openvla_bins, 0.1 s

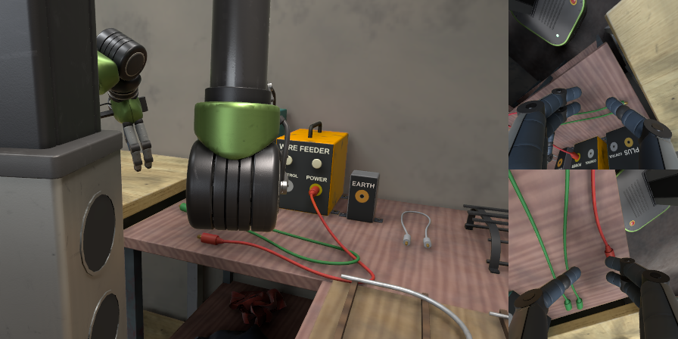R -27 53 876, -25 93 28, -59 9 -80, 33, tips 0 -26 145, 12 24 147, -12 25 146. L -250 -20 880, 14 93 32, -47 -22 85, 33, tips 0 26 145, 12 -24 147, -12 -24 147. Base. Camera 1219, 4 -97 -23

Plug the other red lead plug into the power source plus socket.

124 129 125 129 121 126 66 128 128 128 128 128 128 128 128 128 128 128 128 128 128 128 66 128 128 128 128 128 128 128 128 128 128 128 128
